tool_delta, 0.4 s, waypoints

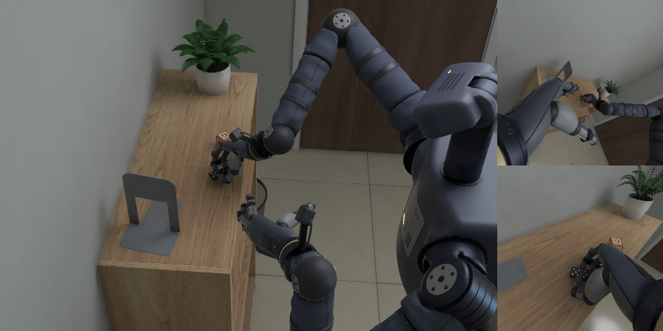R -80 1133 1250, -48 85 -23, -42 0 91, 10, tips 17 29 107, 18 64 108, 6 44 65, -10 42 58, -21 41 53. L 57 888 900, 27 23 93, 96 -11 -25, 96, tips 15 12 123, 21 -106 124, 4 -106 125, -13 -107 122, -28 -104 102. Camera 1150, 0 66 75, 100 0 0

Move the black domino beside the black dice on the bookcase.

R492500512500500500497t500501499i501496499m500500500r500500500l500500501 L500501500
